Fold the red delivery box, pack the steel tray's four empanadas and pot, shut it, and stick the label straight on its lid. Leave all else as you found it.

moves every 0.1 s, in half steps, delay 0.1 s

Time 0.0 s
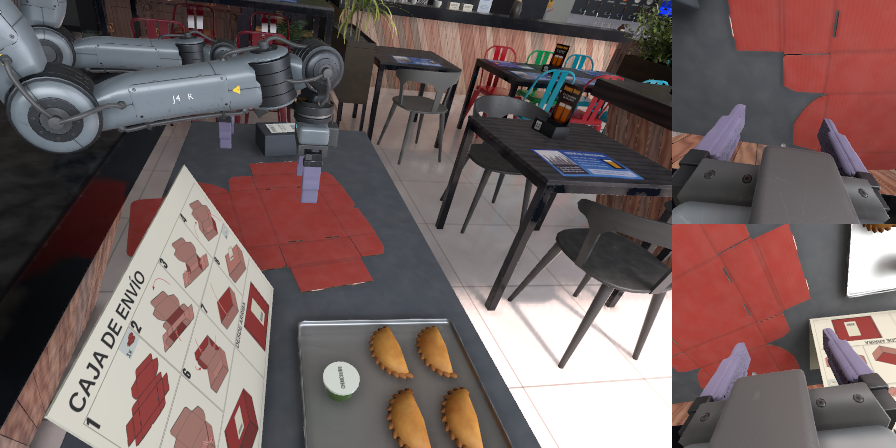C533 R497593415500600500517500401094e417553376 L437614509500600500517500401094e353560476

hold
R500494500 L500494500
R500480500e500482500 L500480500e500482500
R500464500e500464500 L500464500e500464500
R502456501e500456500 L502456501e500456500
R500460500e500458500 L500460500e500458500
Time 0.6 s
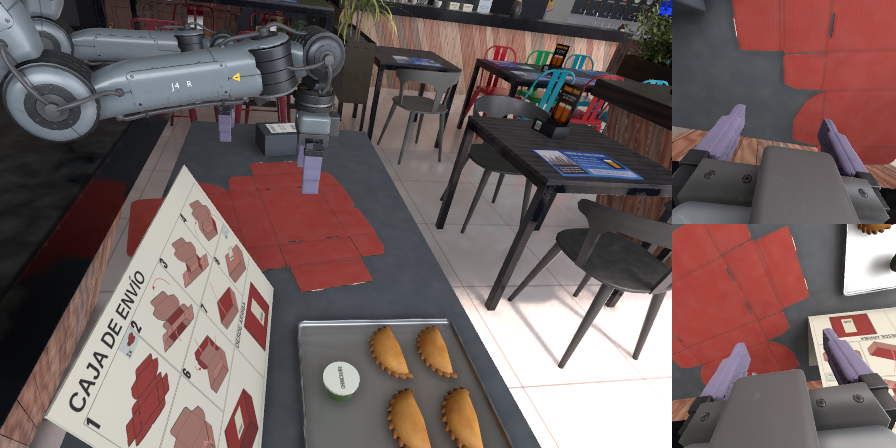C533 R497587415500600500517500401094e417549376 L437608509500600500517500401094e353556476

R500472500e500464500 L500472500e499464502
R500488500 L500488500e499482502
hold
hold
hold
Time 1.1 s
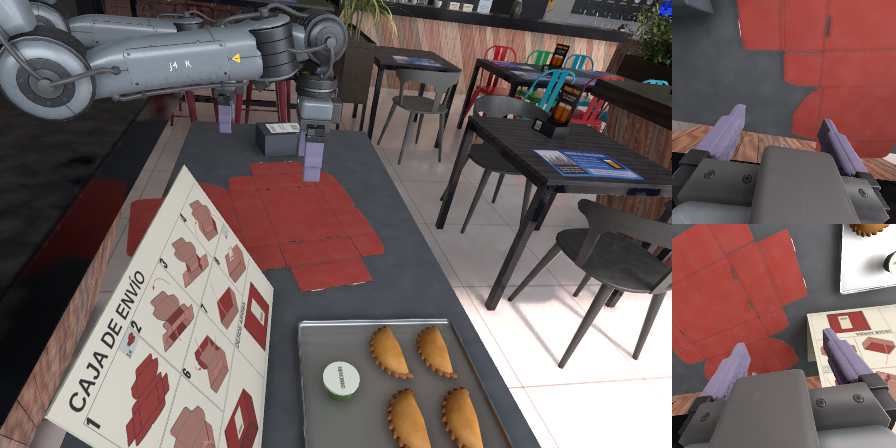C533 R497582415500600500517500401094e417542376 L437603509500600500517500401094e353549476

hold
B501500501
B507500509
B518499523
B531499539
B542499552
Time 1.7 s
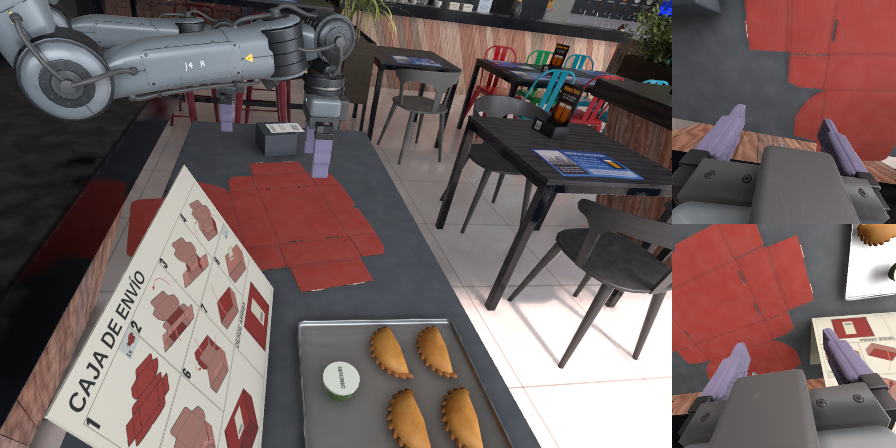C533 R502582422500600500521500402094e422542378 L437603513500600500521500402094e354549476

B549500562
B553500567
L499500502 B554500568
B551500564
B545500556
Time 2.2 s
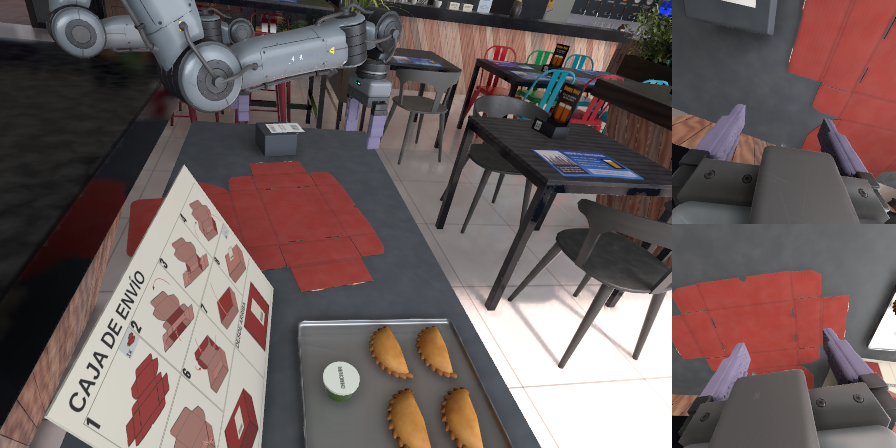C533 R525582462500600500544500410094e456542399 L440603535500600500544500410094e367549478

B536500545
B524500531
B511500516
hold
hold
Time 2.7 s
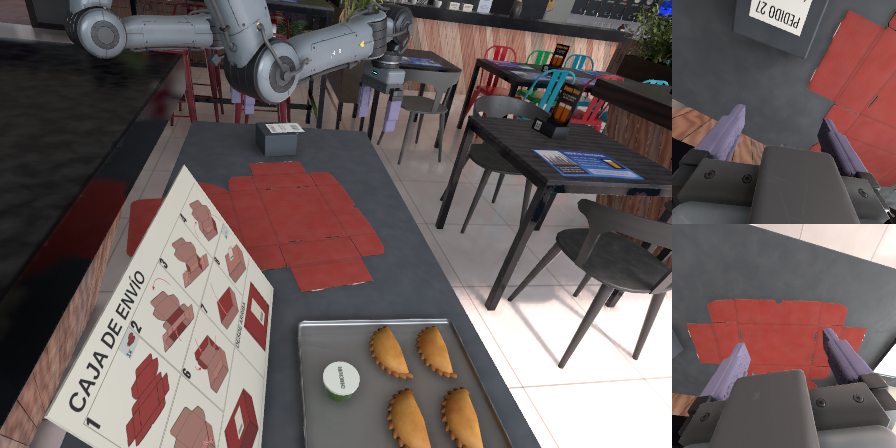C533 R532582485500600500555500417094e475542416 L439603546500600500555500417094e375549481

hold
hold
hold
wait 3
Le508500496
hold
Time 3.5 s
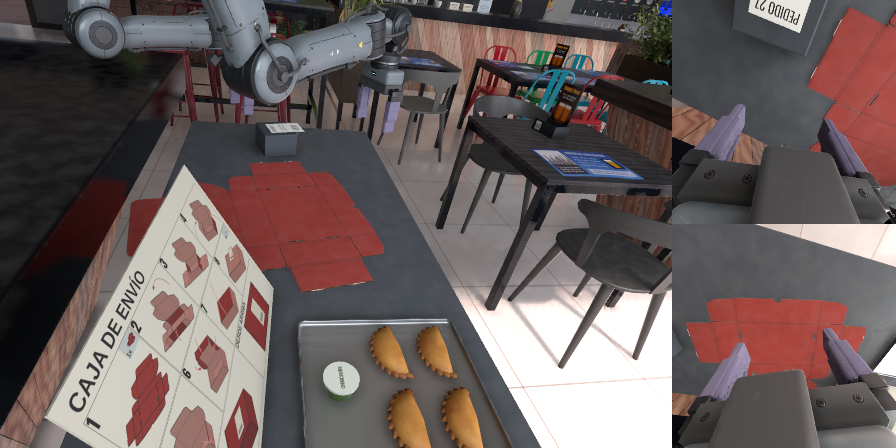C533 R532582485500600500555500417094e474542416 L439603546500600500555500417094e376549481

hold
Re492500507
hold
Re490498513
hold
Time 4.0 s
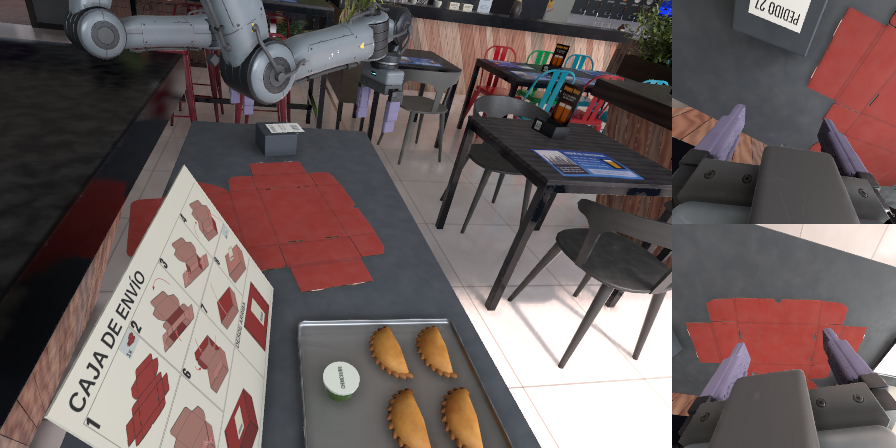C533 R532582485500600500555500417094e473542417 L439603546500600500555500417094e376549481

Re494496515
R501502498500498500460 L501500498500500500460
R505516481500472500460e493500502 L525508487500498497460
R508534456500440500460 L555520471500496493460
R511544443500424500500 L569526462500496490500
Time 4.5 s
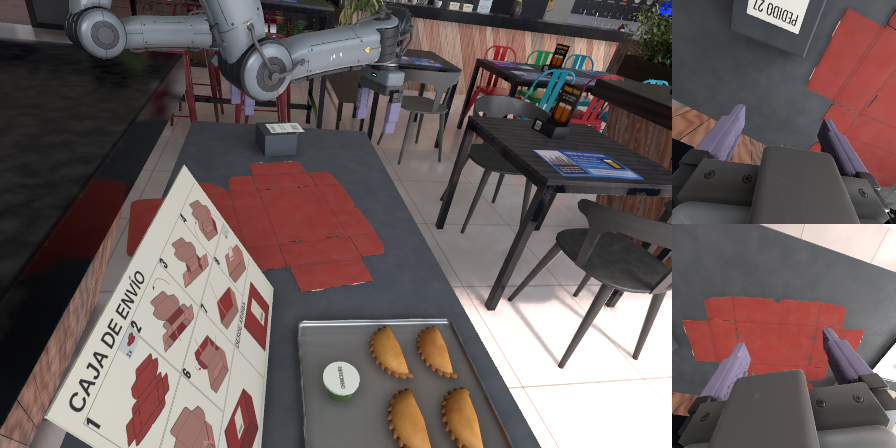C533 R532583483500600500562500422094e472541419 L441604545501600500556500417094e376549481

R512546441500420500500e499508482 L570526460500496490460
R511546443500418500472 L572526462500496490460
R511544443500418500500 L573526463500496490460
R511546443499420502500 L572526462500496490460
R511546443497422500500 L571524463500494490500
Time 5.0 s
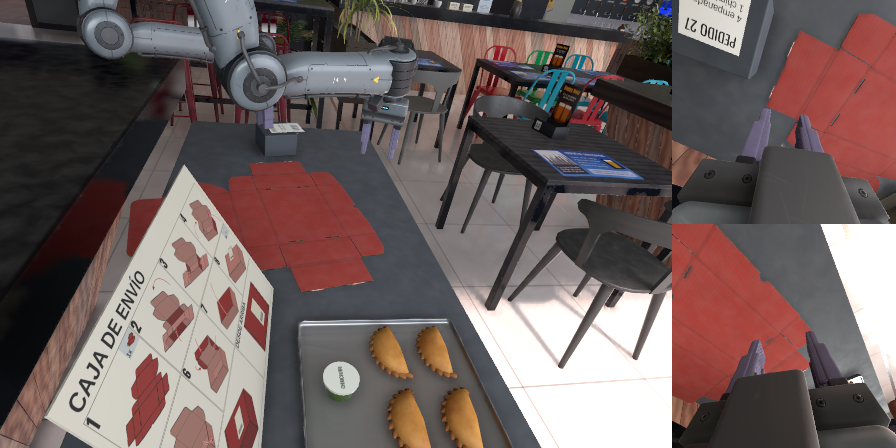C533 R535596467500600501599500487054e471544413 L460611534509600500559495419026e380550485

R511544443500420500500 L571524463500494490500
R509546442500420500500e518506446 L572524462501496488500
R512546441500420500500e520504440 L572524462501496488500e528500519
R511546443500420500500e526500437 L569526462500496490500e535498517
R511544446500420500500e535494431 L571524463500496490500
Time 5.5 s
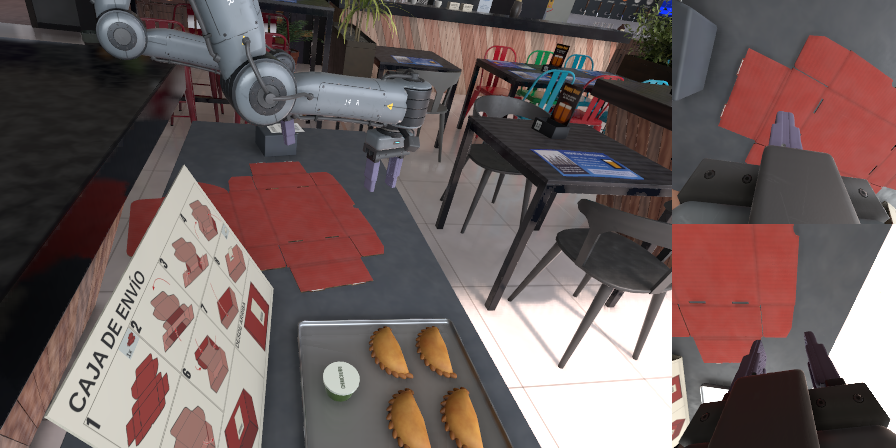C533 R538610450500600500575500566051e479545396 L482619523519598502562489422000e389550490

R511544443500420500500e544486425 L573524460500496490500
R512546441500420500500e546480427 L572524462500496490500
R511546443502420501500e540476430 L571524463500496490500
R508546443502420501500e536474439 L568528464502496491500
R511550443500422500500e533474447 L564534466502496491500
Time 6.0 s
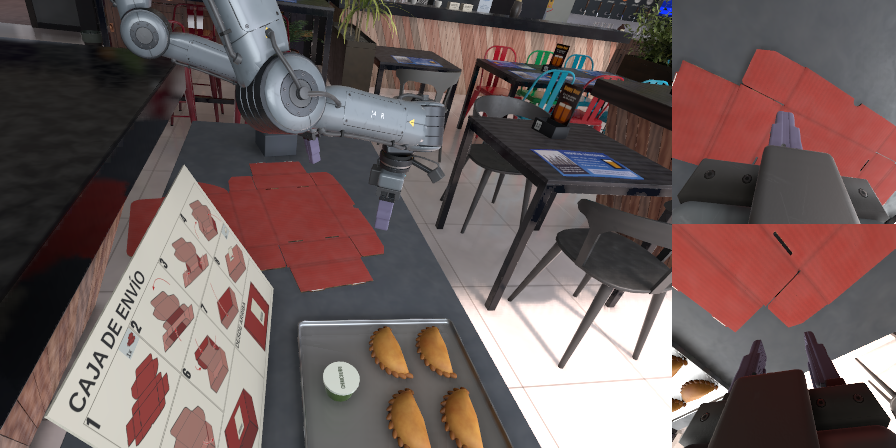C533 R541622436500600500515500599051e488541380 L500625513527596503564484425000e400548491

R508572456500436500500e526482472 L547550475500496493500
R505596471502456501500e519490505 L525568487
R500582487502476501500 L507560498e539484517
R500546500501492498500 L500536500e521490519
R499518504 L496518502
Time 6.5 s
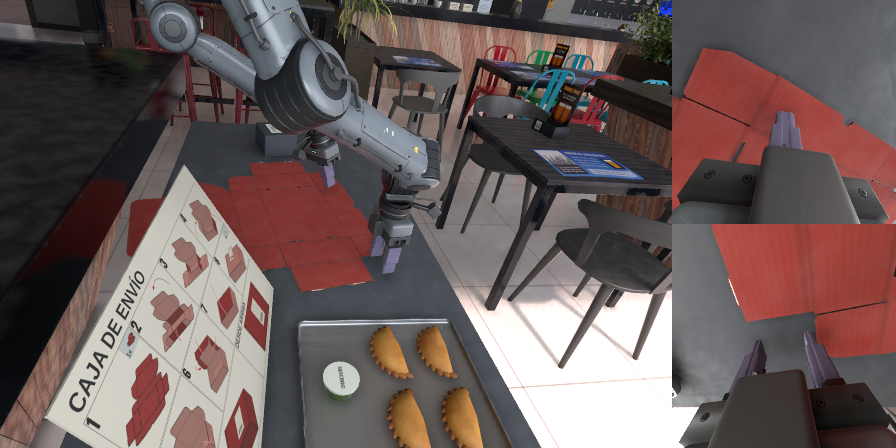C533 R543642425499600500464500593051e495537377 L511640507531595504565482426000e416543493

hold
R500504497 L498498499
R500502500500500500500
L500500500
R500500500
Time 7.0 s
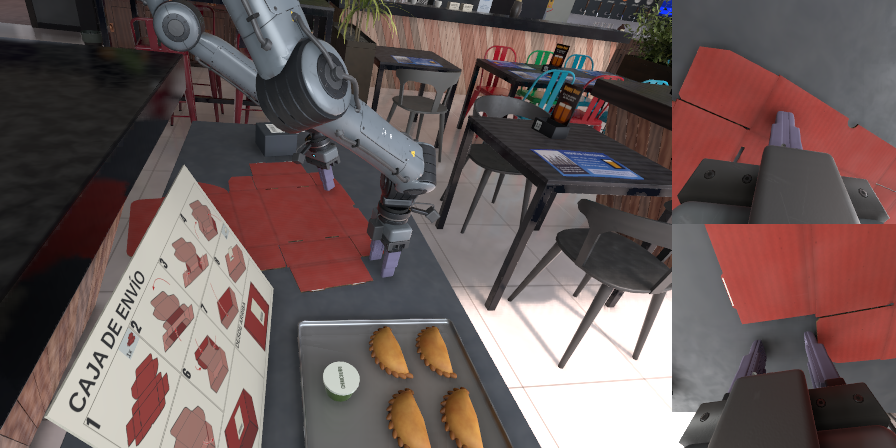C533 R543643425500600500464500593051e495537377 L511641508531595504565482426000e416543494

L500500500
hold
R498502503 L498504499
R497502508 L497508500
R496504512 L496512499501500498500
R494502518 L494514498
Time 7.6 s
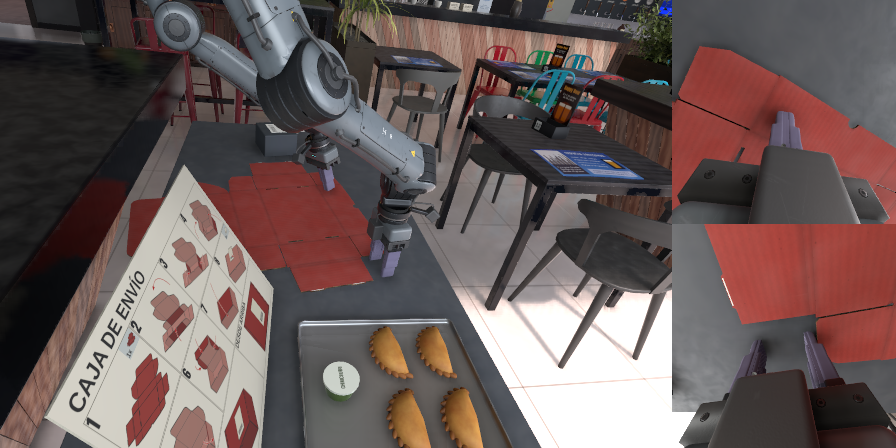C533 R543643425500600500464500593050e495537378 L511642508531595504565482426000e417543494

R495496514 L492516497
R495486514
R494474515
R493468520 L494516495
R490466523
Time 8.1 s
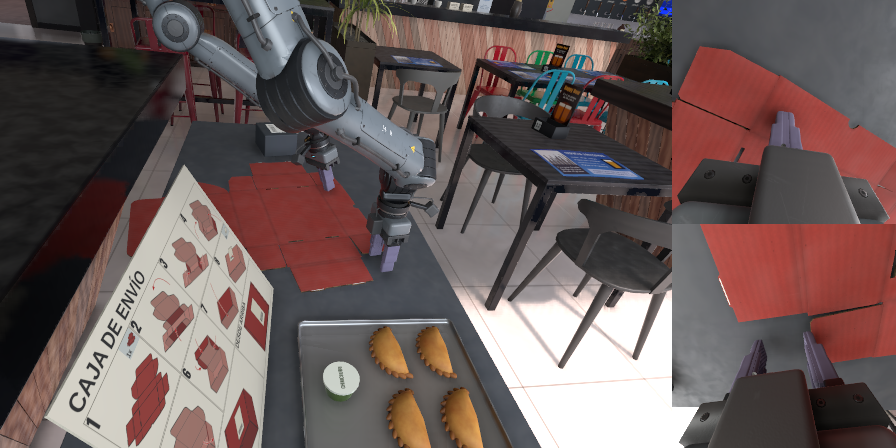C533 R542639427500600498464502593049e495537377 L511642508532595505565482426000e416543493

R489466527
R496480509 L492516497
R506502479
R509530469 L491516498
R507548478
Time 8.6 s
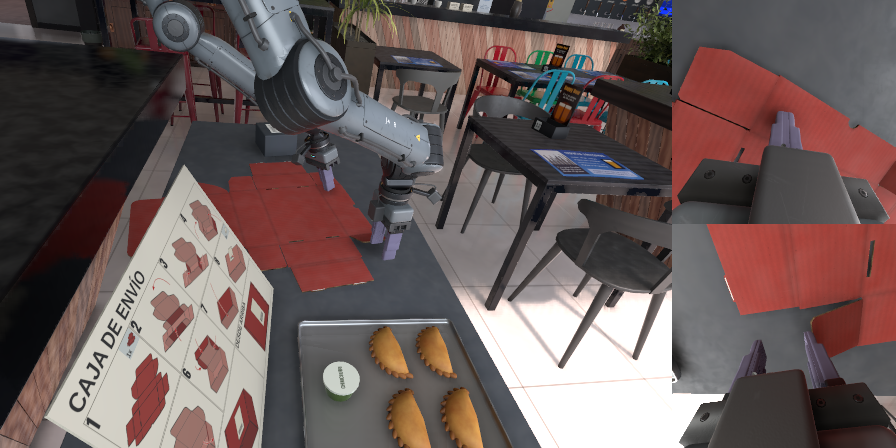C533 R543635426500600499464500593051e495536374 L511642508532594505565482426000e416543493

R498542503 L491516498499500502500
R490522520
R489492524
R490464523
R486452532e489506494
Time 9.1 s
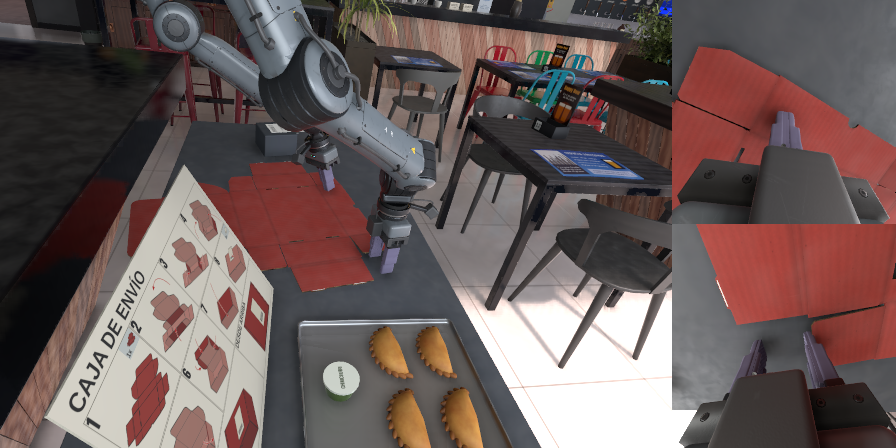C533 R542642427500600499464501593049e495537378 L511642508532595504565481426000e416543494

R481452541e488508503
R478456551e490508513
R474462561
R471476568
R469488567
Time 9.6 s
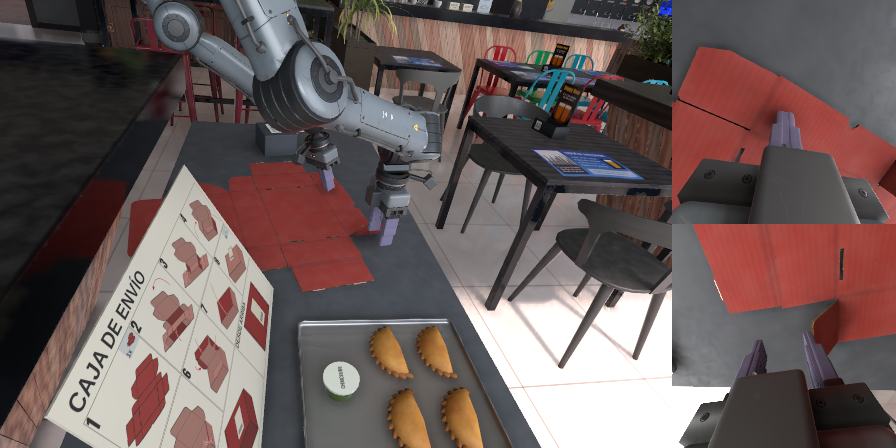C533 R539628437500600500463500593050e493538379 L511642508532595505565482426000e416543494

R474498561
R475512559
R478528551
R483540539
R488550526
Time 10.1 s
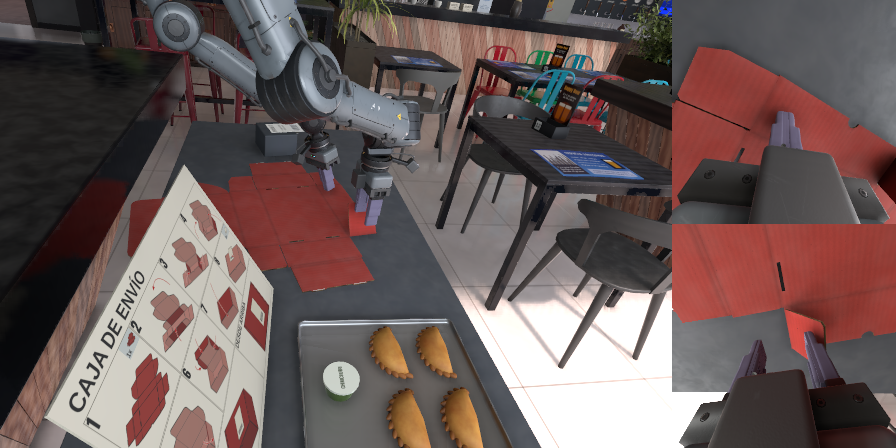C533 R532630454500600500464500593050e492539390 L511642508532595504565481426000e416543493

R493558510
R496546502 L494510498
R498528496 L498504499
R498514496 L500488500
R498514496 L500466500
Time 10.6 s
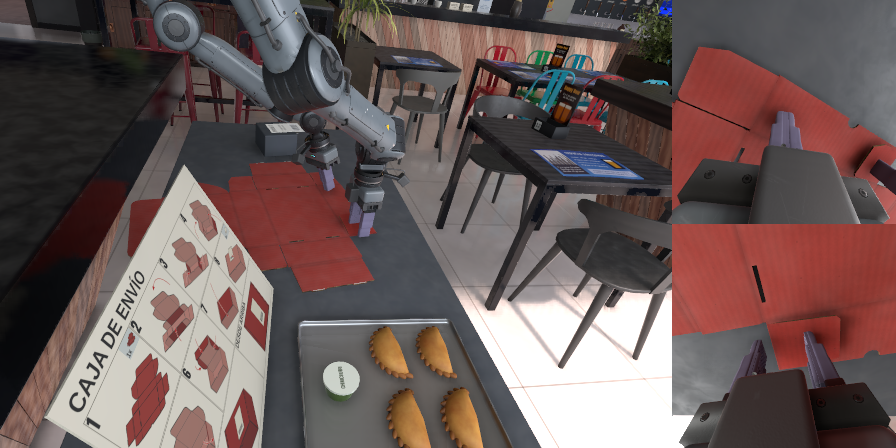C533 R531641458500600500464500593050e493538397 L511642508532595504565482426000e416543494

R498496496 L494438505
R499472494 L483420509499500502500
R503452490e493506472 L453436522500500507500
R509446479e491506468 L421466538499500512500
R509448479 L401484548498500513500
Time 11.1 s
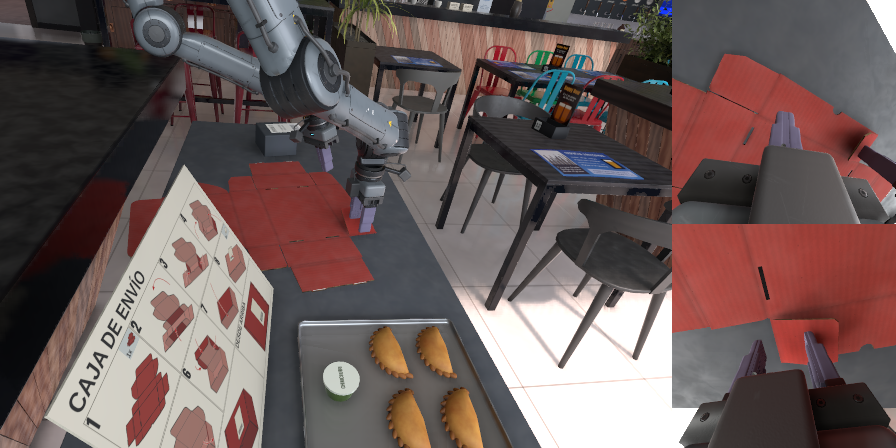C533 R531635457500600500464500593050e492539394 L506626510530595504565483426000e404547492

R508446486 L400488549498500513500
R509444494 L401490551498500513500
R509444504 L401490551499500514500
R504474508 L405490546500500513500
R502512504 L412492543499500512500
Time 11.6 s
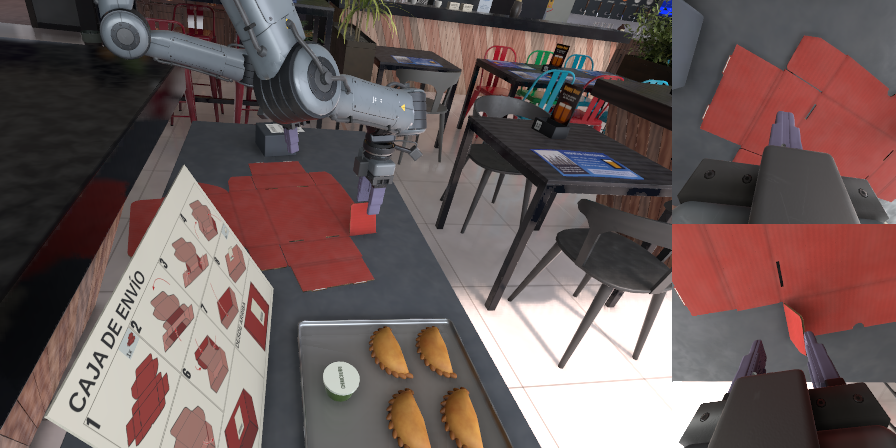C533 R533620454500600500464500593051e492539390 L479622523518598502567489427000e386550491

R498534499 L418496538499500512500
R501536498 L421494538499500512500
R503536500 L420494540499500512500
R500536500 L421494538499500512500
R498538499 L421494538499500512500
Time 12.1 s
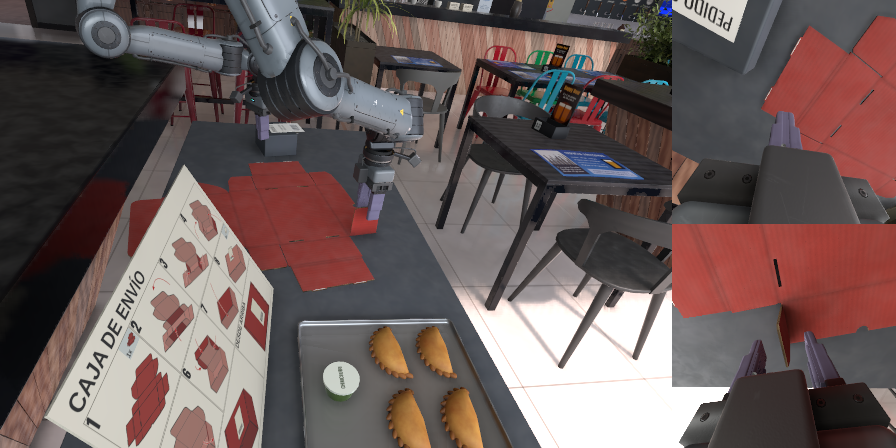C533 R534627455500600500464500593051e493538391 L456620535508600501568496427000e376550486

R500536500 L421494541499500512500
R500524500 L444496528
L477498510
R501502498 L498500499499500502500
L503500500
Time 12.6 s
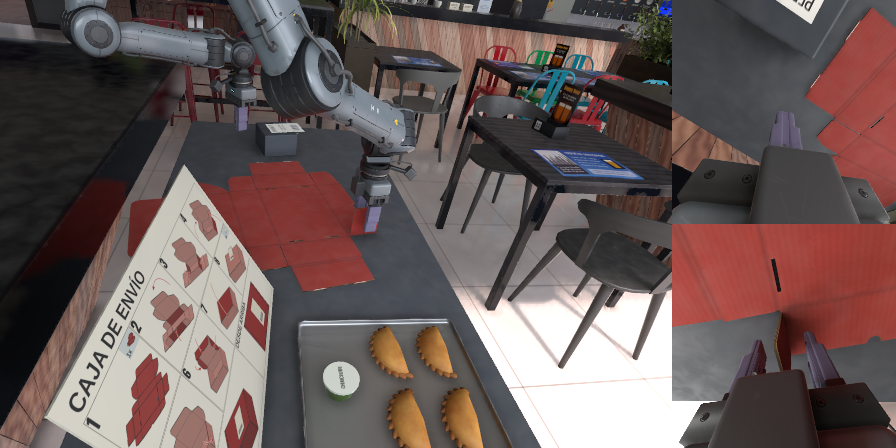C533 R533635455500600500464500593051e494538393 L439618542501600500568500427000e372549483

hold
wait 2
R500500500500500500460
R500500500500500500460
R500500500500500500460
hold
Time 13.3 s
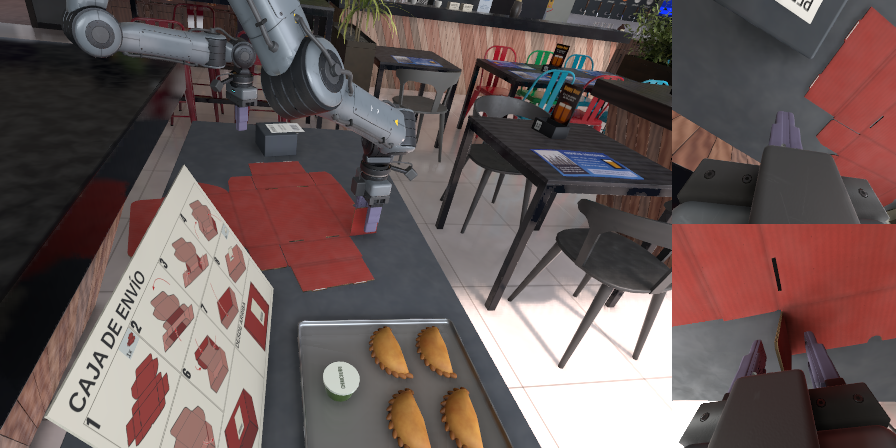C533 R533635455500600500464500593051e494538393 L439618542500600500568500427000e373549484

R500500500500500500460
R500500500500500500471
hold
hold
R502500497500502500500
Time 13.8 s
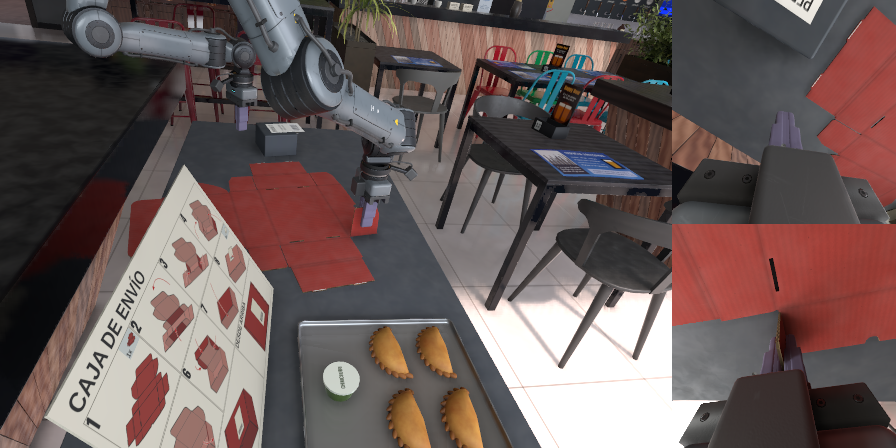C533 R533635455500600500464500593007e494538393 L439618542500600500568500427000e373549484

R508496489500508500500
R519492475500522500500
R534494448500542500500e491506473
R543498427500556500500e487508465
R534502423500562500500e483510462
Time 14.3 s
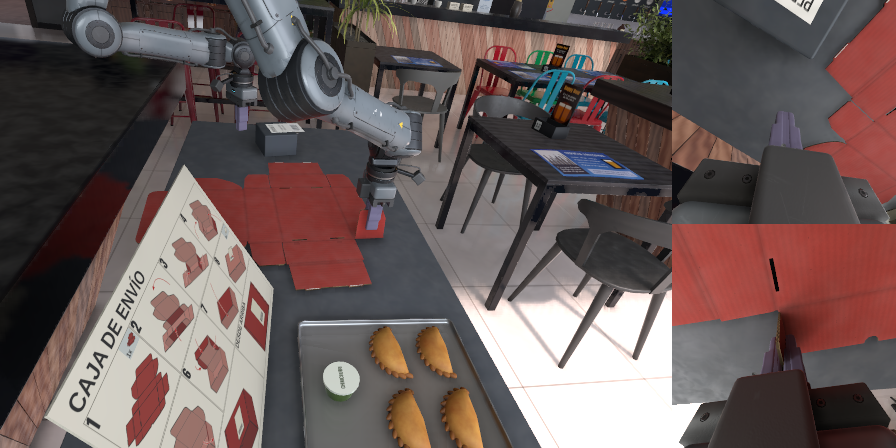C533 R538633448500600500481500598007e493539389 L439618542500600500568500427000e373549484

R520500427500562500500e476512462
R502500431500562500500e463516459
R484500432499562502500e449520458
R462500438497562500500
R441500452498562499500
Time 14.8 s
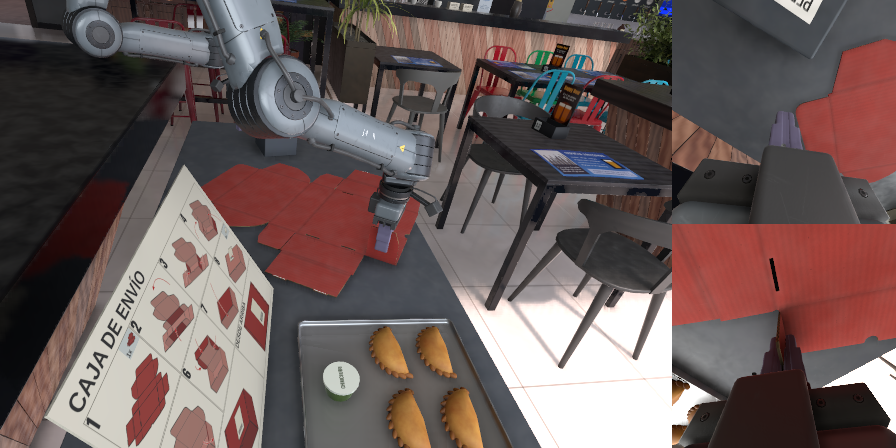C533 R541634428500600500541500591006e484543378 L439618542500600500568500427000e373549484

R420502467500560500500
R403502479499556502500
R394500490499554502500
R390500499500552500500
R391500508500552500500
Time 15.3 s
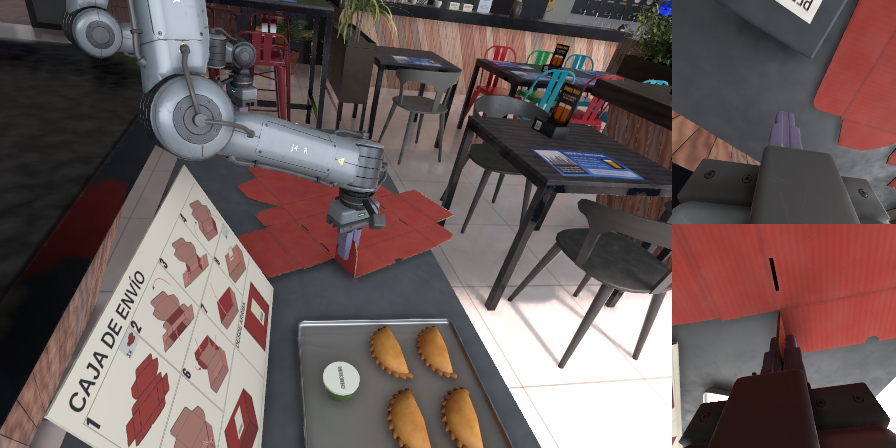C533 R519633419500600500584500555007e457548368 L439618542500600500568500427000e373549484

R392500516502550501500
R394500530502548501500
R399502541500546500500
R404502553500544500500
R410500562502542501500
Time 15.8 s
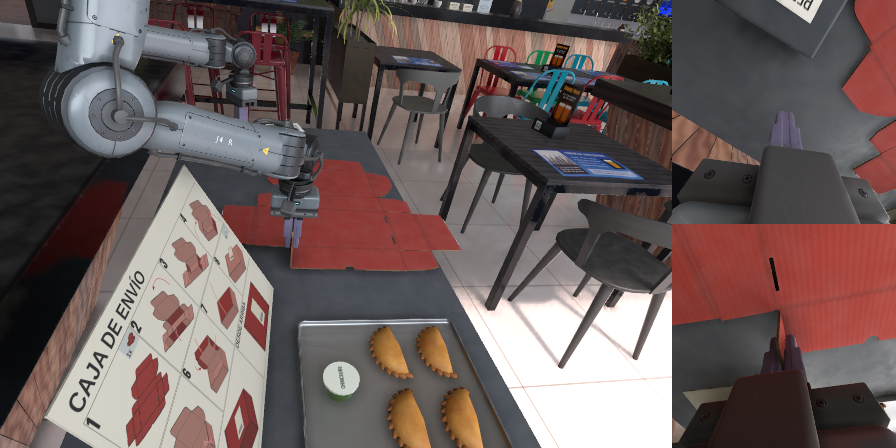C533 R486634427500600499600500504007e438544359 L439618542500600500568500427000e373549484

R415498569502542501500
R420498575502542501500
R425500582502540501500
R432500586502540501500
R438500591500540500500
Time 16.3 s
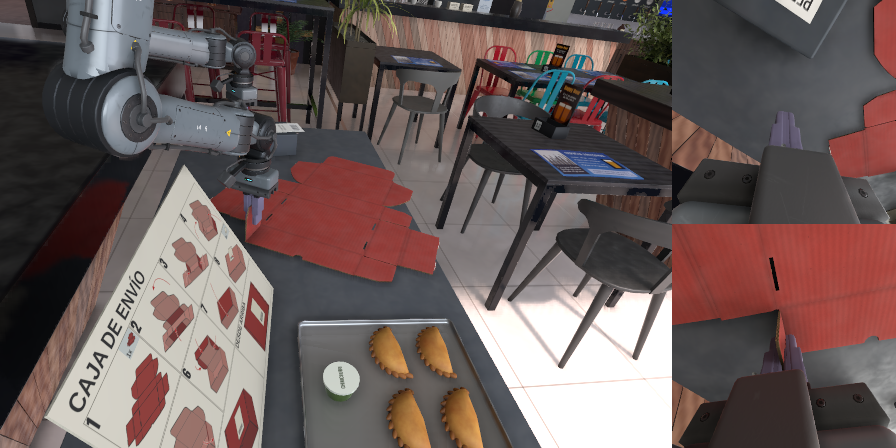C533 R464634447500600500593500463007e440547368 L439618542500600500568500427000e373549484

R441500594500540500500
R449498597502542501500
R457498590502538501500
R471502568500528500500
R483506542500518500500e486496552
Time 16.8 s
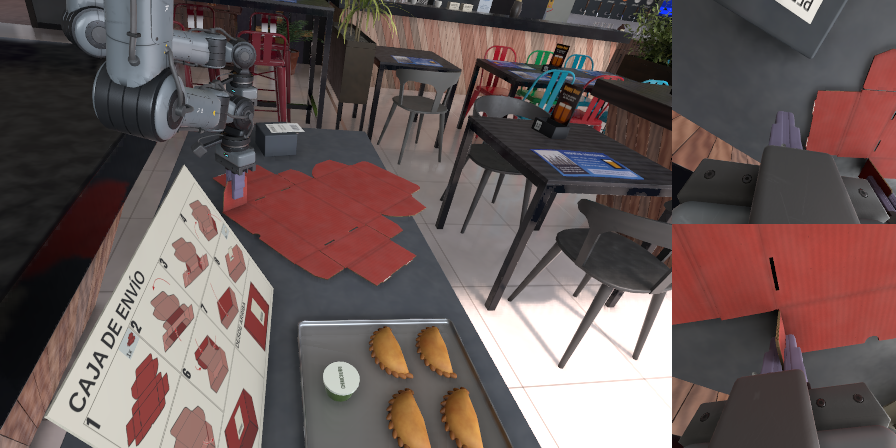C533 R451634470499600500574501433007e440550387 L439618542500600500568500427000e373549484

R494504518
hold
R501500498
hold
R500500500498502499510
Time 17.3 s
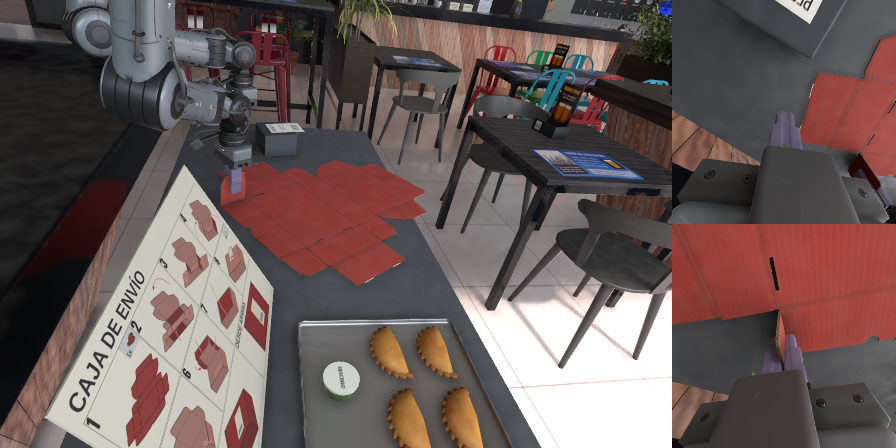C533 R448634476499600500569501427006e438549393 L439618542500600500568500427000e373549484

R500500500498502499508
hold
hold
hold
hold
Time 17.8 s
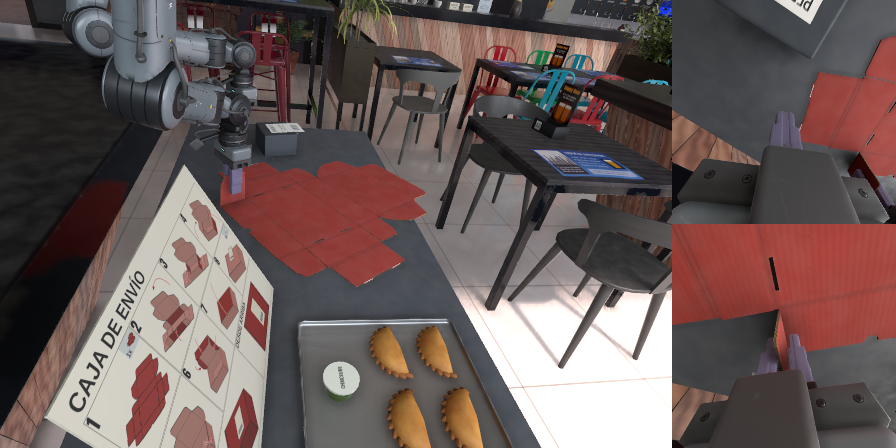C533 R448634476500600500568500427014e438549394 L439618542500600500568500427000e373549484

R500488500
R500454500
R508426493 L506500489
R526420472 L523502457
R548434446 L538504426
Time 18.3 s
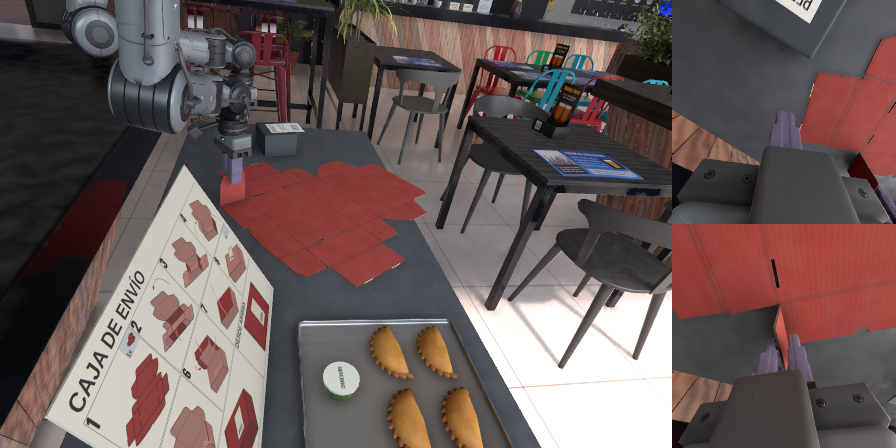C533 R449625476500600500568500427015e442550390 L440618541500600500568500427000e372549484

R574466423 L545506414
R587494408 L545504414
R592504402 L544504415500498500500
R594504403500498500500 L544504415
R594504406 L546504417
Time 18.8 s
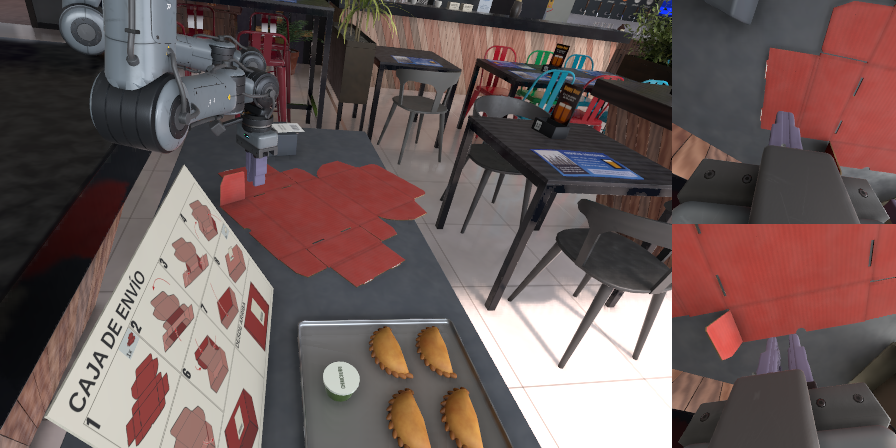C533 R469616455500600500568500427014e444548372 L452619519500600500568500427000e369549486

R593506407 L546504417
R595506404 L543504417
R595504404 L544502415
R595504404 L544504415
R592512409 L544514423
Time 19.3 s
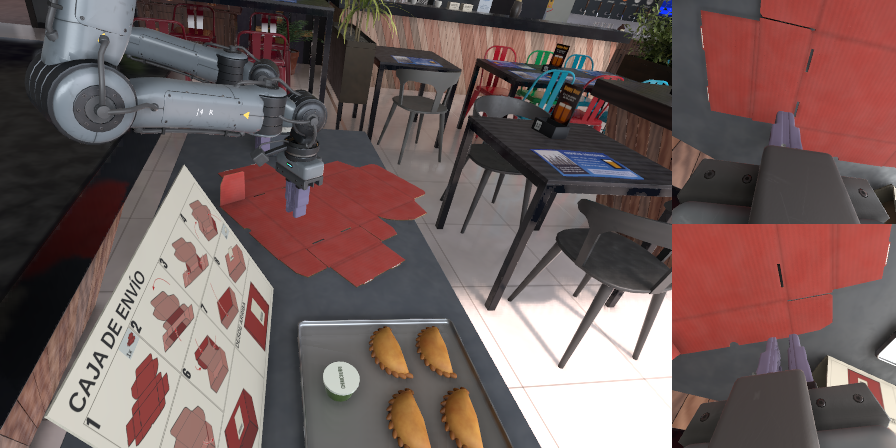C533 R497618426499600500569501427014e427546374 L465621494500600500569500427000e377550491

R578538421 L531542443
R556570442 L518570466
R528604473 L506588485
R507612498 L502582497
R497572508 L499552502
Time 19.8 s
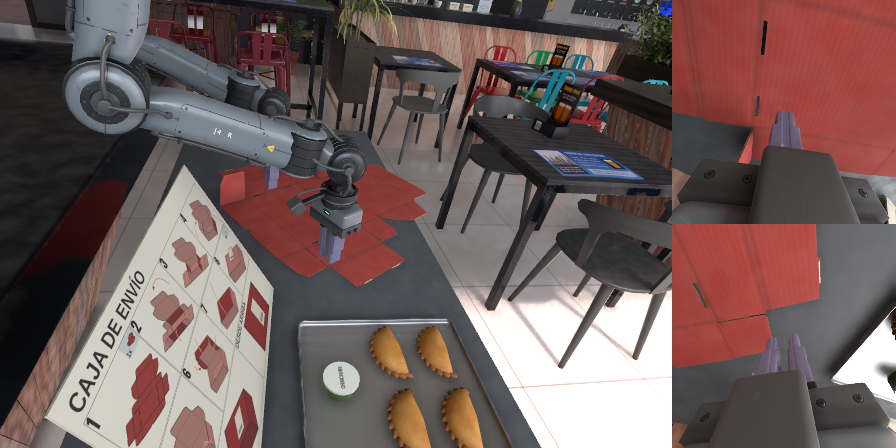C533 R512633410499600500568501427014e431548385 L472635482500600500569500427000e386550489

R495530506 L500522500
R498514503 L498512499
R500510503 L499510502
R500506503
hold
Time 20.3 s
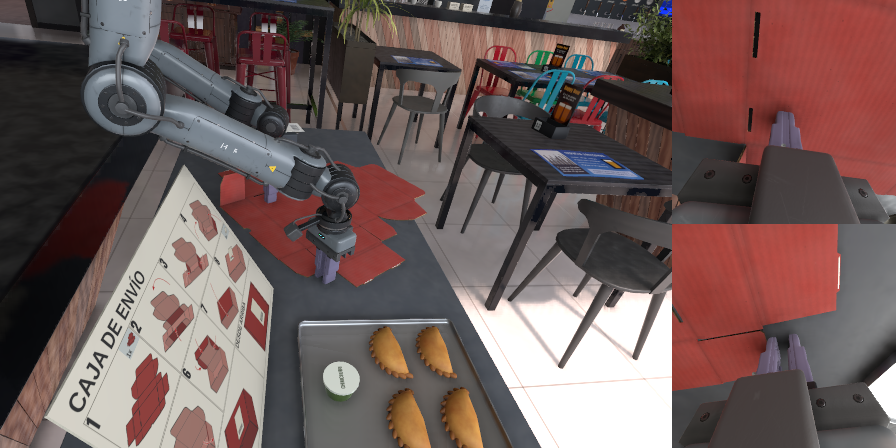C533 R511643411500600500568500427014e434549387 L471643482500600500569500427000e389550488

L499506502
hold
L500506500
R499502502 L498510499
R496502502 L497512498
R491502506 L495516496e502500507
R488498509 L494520495
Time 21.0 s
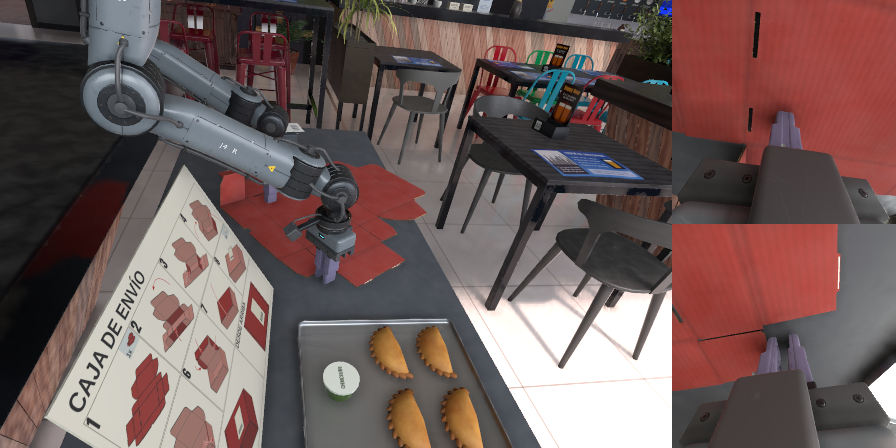C533 R511643411500600500568500427014e434548387 L471643482500600500569500427000e389550488

R490490510
R490480510 L495520494
R486472512502500501500
R484468515
R482466517
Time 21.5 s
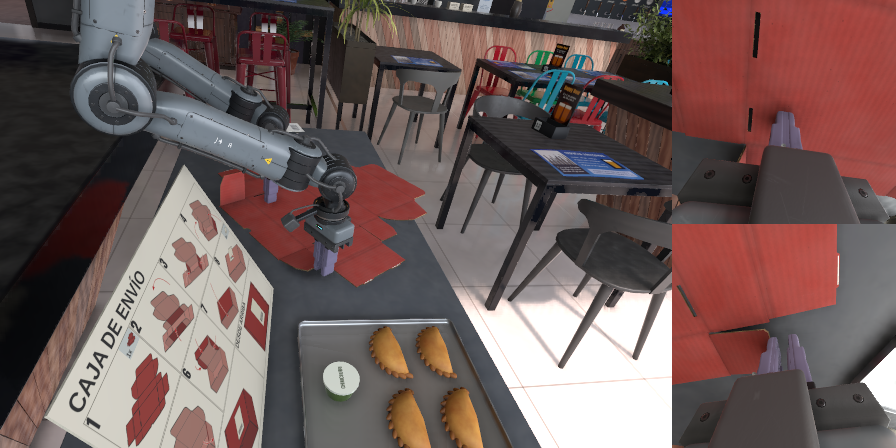C533 R510638412501600499568499427013e431548385 L471643482500600501569501427000e389550489

R486472512
R506494492 L494520495
R521518476 L492520497
R520538477e519506527
R504546491
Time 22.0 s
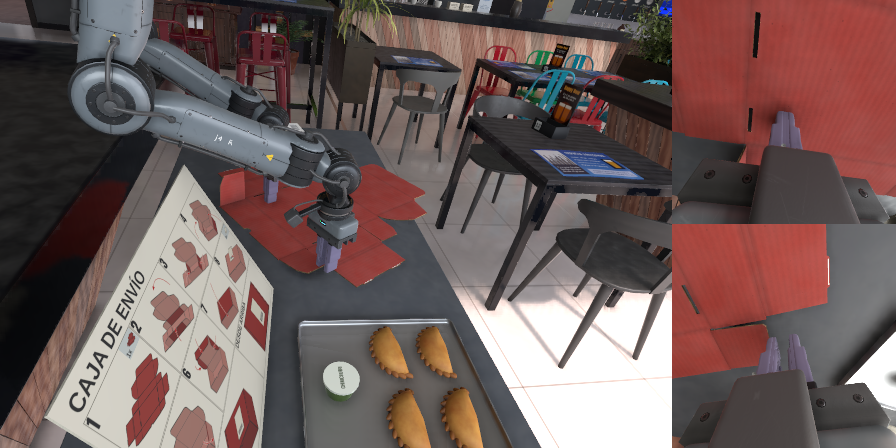C533 R512638410500600500568500427014e432548386 L471643482500600500569500427000e389550489

R488532509
R484508515
R482478517
R480456520
R471452528
